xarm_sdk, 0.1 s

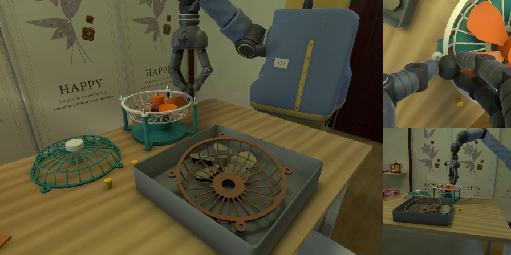R 675 -194 183, 0 1 -100, 26 -96 -1, 19, tips 0 -21 176, 15 20 178, -15 20 178. Base. Camera 1295 236 384, -75 -51 -43, -56 83 -1
arm.set_servo_cartesian([674.9, -194.4, 182.7, -179.4, -0.1, 15.3])
arm.set_gripper_position(104)
arm.move_thumb(0.0, -21.5, 176.4)
arm.move_index(15.2, 19.5, 178.0)
arm.move_middle(-15.2, 19.7, 178.4)
base.move(0.0, 0.0, 0.0)

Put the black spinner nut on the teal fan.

arm.set_servo_cartesian([697.5, -248.2, 183.1, -179.8, 0.2, 27.3])
arm.set_gripper_position(20)
arm.move_thumb(0.0, -5.7, 170.4)
arm.move_index(15.2, 7.7, 173.2)
arm.move_middle(-15.2, 5.9, 173.4)
base.move(-0.1, 0.0, 0.0)
